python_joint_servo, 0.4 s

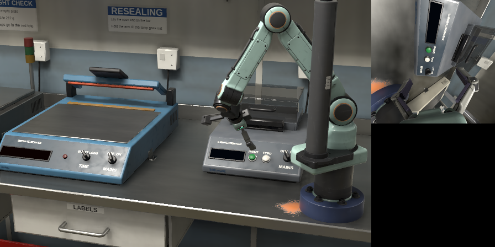R joints -64 31 1 128 52 40 151, 236 117 1066, 36 -64 -68, 79 -18 59, 92. Camera -1155 1065 1668, 83 -45 -32, -47 -88 -1
arm.servo_j([-1.120, 0.538, 0.011, 2.231, 0.905, 0.700, 2.629])
arm.gripper.move(0.092)

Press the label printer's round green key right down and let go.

finish()
